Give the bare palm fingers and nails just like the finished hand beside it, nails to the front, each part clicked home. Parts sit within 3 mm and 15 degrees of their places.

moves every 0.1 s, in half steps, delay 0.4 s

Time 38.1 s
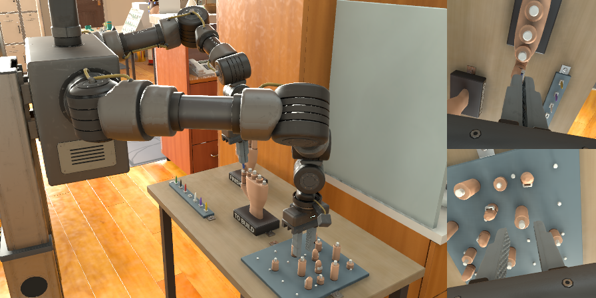C522 R548665481500600500415500447030e533558435 L513638559509599505416510447002e475541600

hold
hold
L500500500495500509490
L502500501489500517500
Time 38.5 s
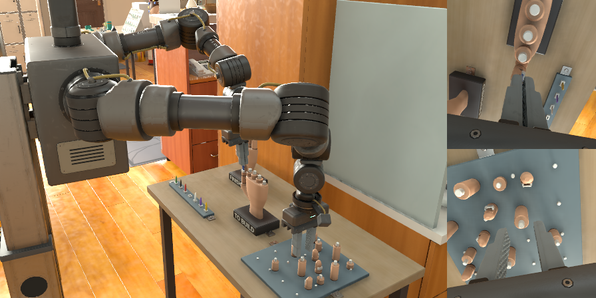C522 R548665481500600500415500447030e533558435 L513639560509599505416510447002e475542600

L501502503490500516500
L501504503
L500506500
L500508500
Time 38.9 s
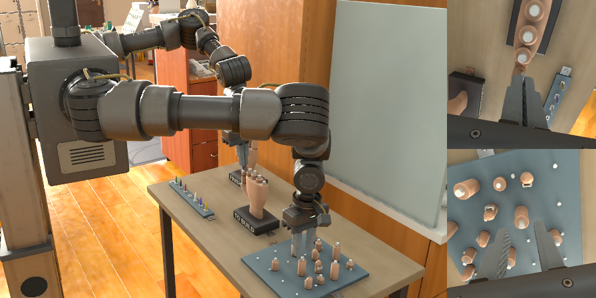C522 R548665481500600500415500447030e533558435 L513640560507600505415508447002e475543600

L500512500
L500516500
hold
hold
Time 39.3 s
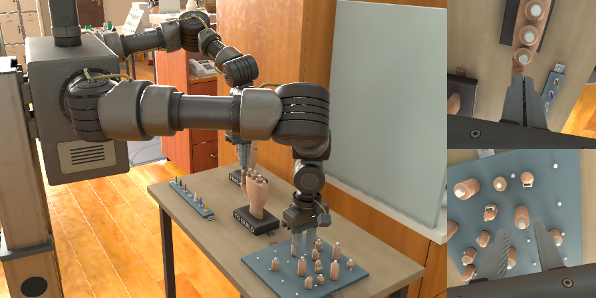C522 R548665481500600500415500447030e533558435 L514640560500600500415500447001e475544600

L499508502
L499504502
hold
hold
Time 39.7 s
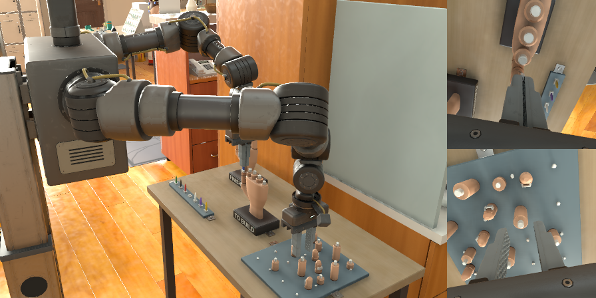C522 R548665481500600500415500447030e533558435 L513640560500600500415500447001e475545600

hold
L500502500
L500500500500500500514
hold
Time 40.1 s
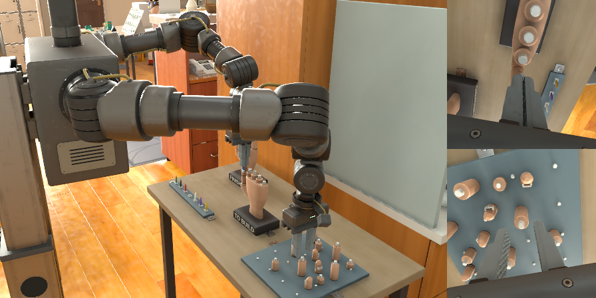C522 R548665481500600500415500447030e533558435 L513640560500600500415500447001e475545600

hold
hold
L497498503
L482492515
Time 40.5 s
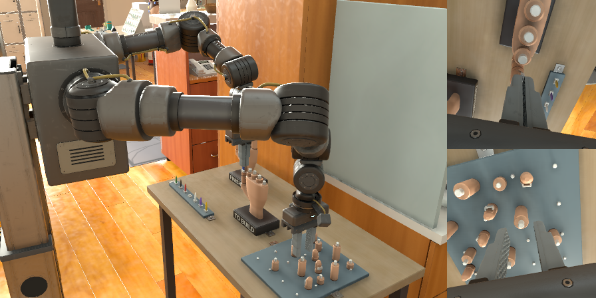C522 R548665481500600500415500447030e533558435 L513640560500600500415500447001e475545600

L464488529e481482540
L441496547e471484562
L425508560e464494576
L416518567e456504586
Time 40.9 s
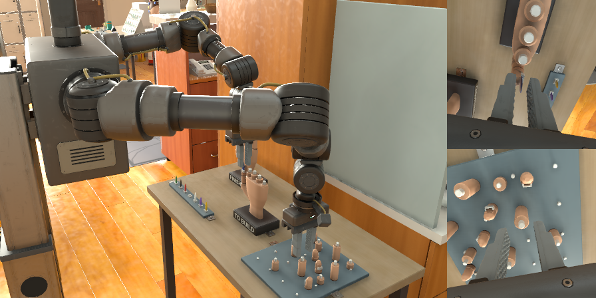C522 R548665481500600500415500447030e533558435 L513640560500600500415500447015e475545600

L416524567e453508583
L417528565
L417530564
L417532564
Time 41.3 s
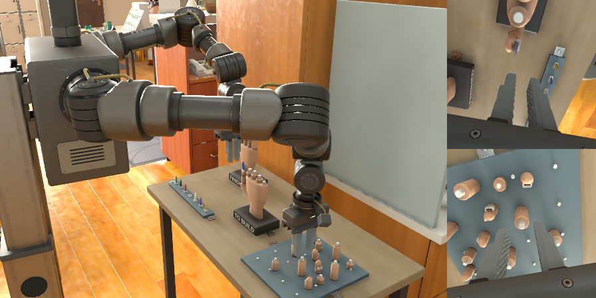C522 R548665481500600500415500447030e533558435 L503640568500600500415501447015e470542611

L419534564
L422536563
L420538562e440528559
L420540562e434528559
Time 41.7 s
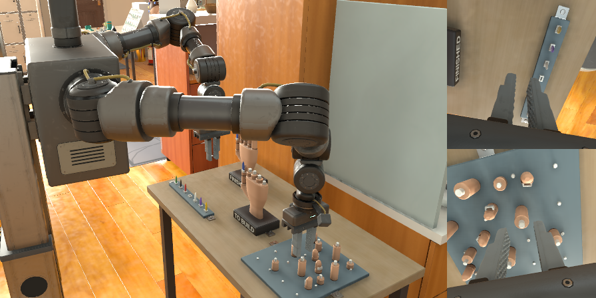C522 R548665481500600500415500447030e533558435 L486645582500600500415500447015e460545628

L423542559500502500500
L432546554e425550556
L446544544e433552544
L464540529e456542529
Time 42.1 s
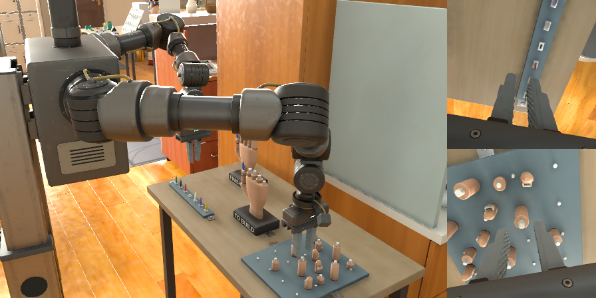C522 R548665481500600500415500447030e533558435 L470652595500600500415500447015e448551641

L482532515e478530513
L494518504
L500506500
hold
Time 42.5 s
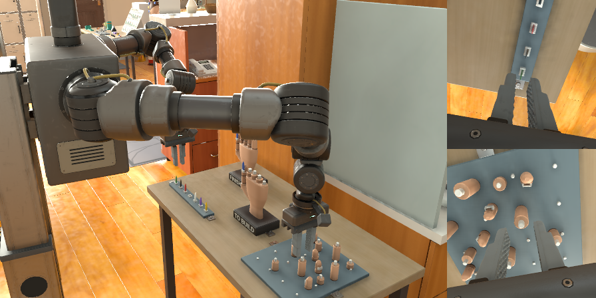C522 R548665481500600500415500447030e533558435 L456661605500600500415500448015e434559652

hold
hold
R501514498
R501528498500502500500e499532496 Le500498500
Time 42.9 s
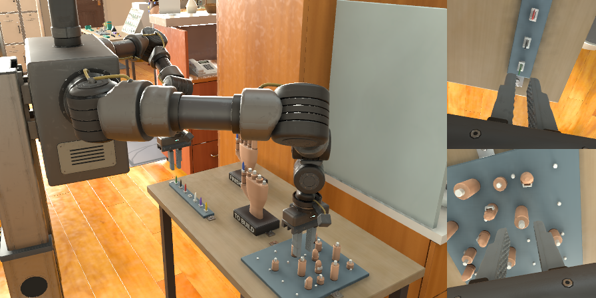C522 R548665481500600500415500447030e533558435 L454666607500600500415500448015e431564654

R501530498e499538496
R501522498e499524497
hold
hold
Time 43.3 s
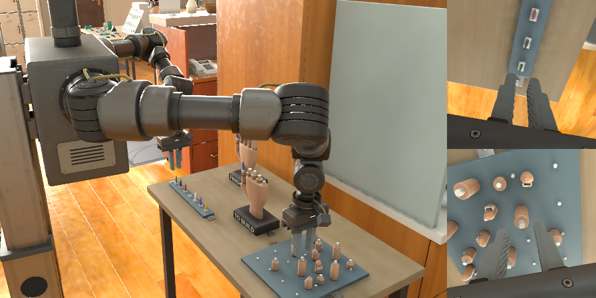C522 R548665481500600500415500447030e533559435 L454666607500600500415500448015e431564654

R497500501
R498500499500500500470
hold
R500500500
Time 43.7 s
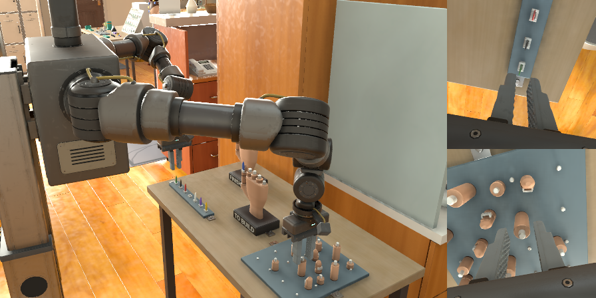C522 R549670481500600500414500448030e533564435 L454665607500600500415500448015e431563654

hold
hold
hold
hold
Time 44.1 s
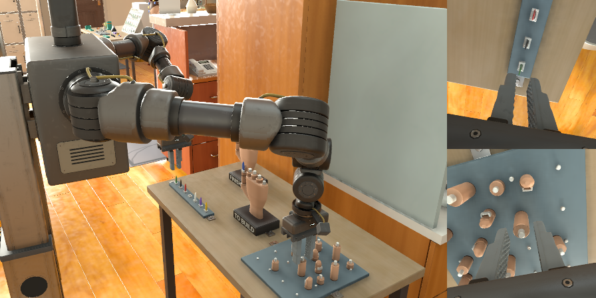C522 R548670481500600500415500448026e533564434 L454666607500600500415500448015e431564654

hold
R497474508
R491448520
R483424541
R474418559
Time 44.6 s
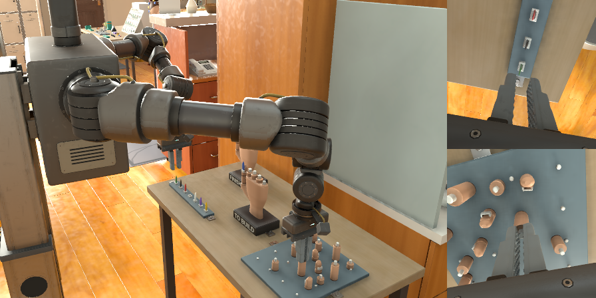C522 R548670481500600500415500448007e533564435 L454666607500600500415500448015e431563654

R471418575e504444548
R469424580
R466428583
R463430584
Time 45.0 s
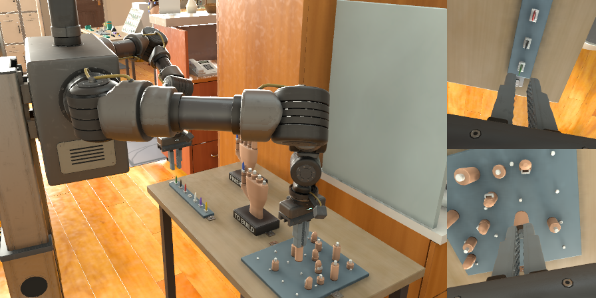C522 R546659487500600500414500448007e533559435 L454666607500600500415500448015e431563654

R464434587
R463438589
R463440591e485454577
R460442592e475440587
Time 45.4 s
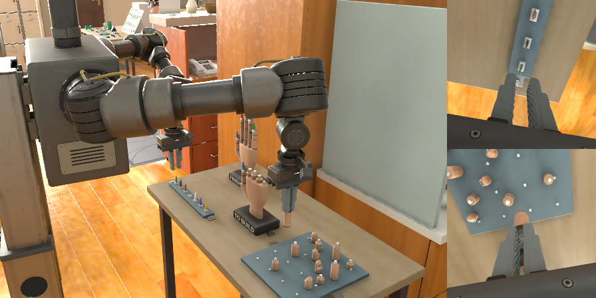C522 R539644503500600500415500448007e534549447 L454666607500600500415500448015e431564654

R462444593e469440585
R461444595
R460448594
R460454594
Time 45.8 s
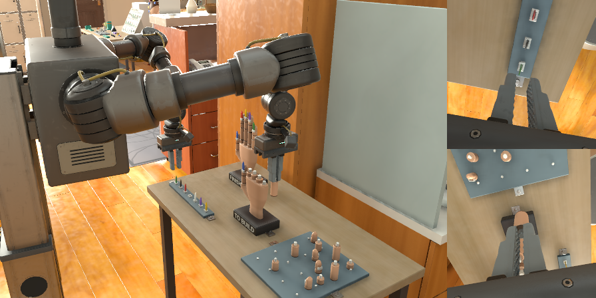C522 R532631521500600500414500448007e531541462 L454666607500600500415500448015e431564654

R463464591e457476582
R468478578e454472573
R478496554e466484552
R489514526
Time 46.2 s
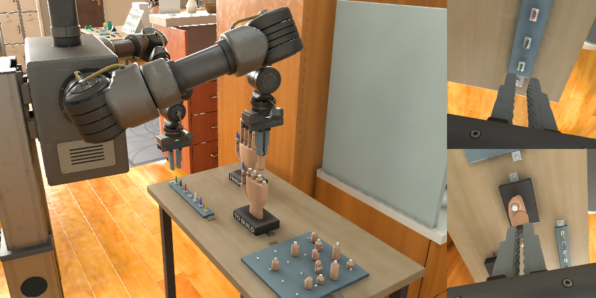C522 R524620540500600500414500448007e525531480 L454666607500600500415500448015e431564654

R497514508
hold
hold
hold
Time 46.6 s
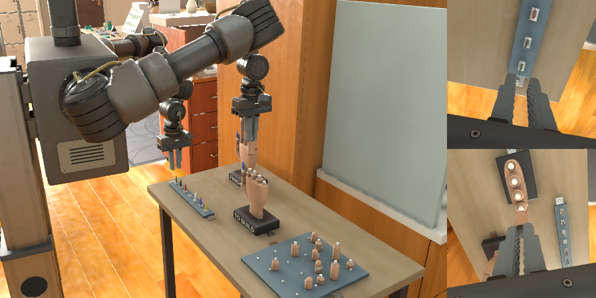C522 R518617554500600499414500448007e516527495 L453666608500600500415500448015e431564654

hold
R500500500
R502506501
R500530500
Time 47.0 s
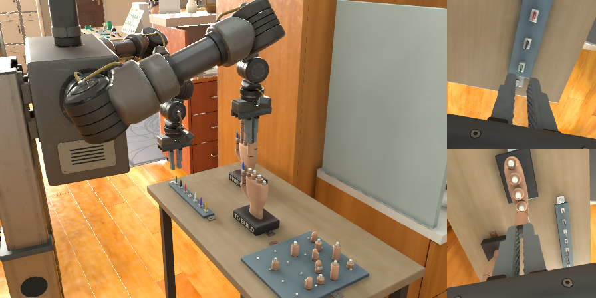C522 R518618554500600500414500448007e516528496 L454666607500600500415500448015e431564654

R500554500
R500558500
R501546503
R499534502
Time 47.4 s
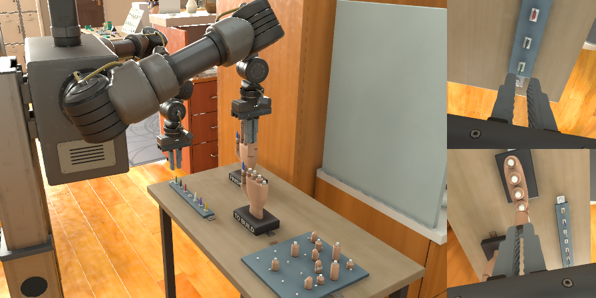C522 R518619555500600500415500448007e516528496 L454666607500600500415500448015e431564654

R498530499
R499532497
R501532498
R501528498
